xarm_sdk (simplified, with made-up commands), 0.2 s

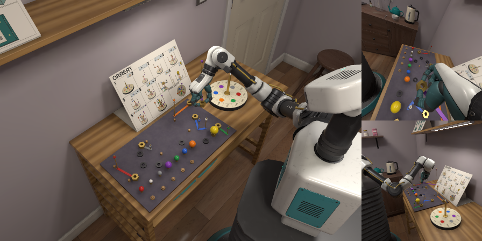R 452 -324 1000, -24 18 -96, 58 81 0, 13, tips 18 27 107, 19 65 108, 6 45 63, -10 43 56, -22 42 51. Base. Camera 154 528 1902, 28 -60 -75, -90 -43 0
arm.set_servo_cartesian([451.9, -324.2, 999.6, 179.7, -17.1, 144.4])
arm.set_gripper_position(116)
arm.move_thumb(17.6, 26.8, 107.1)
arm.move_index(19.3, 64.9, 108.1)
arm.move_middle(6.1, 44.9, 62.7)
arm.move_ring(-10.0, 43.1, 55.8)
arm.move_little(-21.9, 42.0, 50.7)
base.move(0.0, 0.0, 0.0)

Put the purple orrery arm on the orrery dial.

arm.set_servo_cartesian([452.4, -324.9, 999.6, 179.7, -17.1, 144.4])
arm.set_gripper_position(0)
arm.move_thumb(19.2, 46.5, 97.8)
arm.move_index(21.4, 45.7, 96.1)
arm.move_middle(6.1, 44.4, 62.9)
arm.move_ring(-10.3, 42.5, 56.0)
arm.move_little(-21.6, 42.0, 50.7)
base.move(-16.3, -32.8, 1.8)
